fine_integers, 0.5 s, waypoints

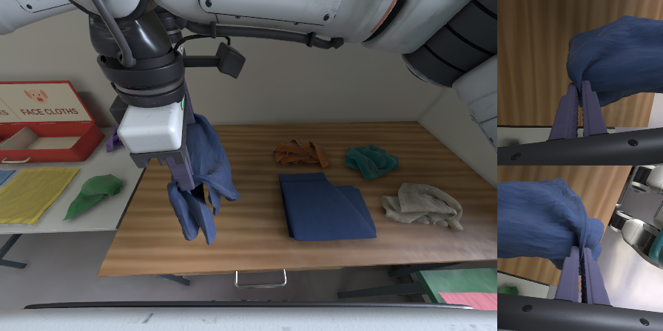R 322 114 1108, 0 8 -100, -98 -21 -1, 5. L 526 156 1108, 0 0 -100, -98 -20 0, 7. Base. Head 0 50. Camera 147 0 1360, 64 0 -76, 0 -100 0
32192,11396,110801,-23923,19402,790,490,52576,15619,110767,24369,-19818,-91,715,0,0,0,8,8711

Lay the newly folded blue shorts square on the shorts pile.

32259,11144,111233,-24047,19408,773,0,52706,15583,111331,24534,-19727,42,683,0,-3,2,7,8704
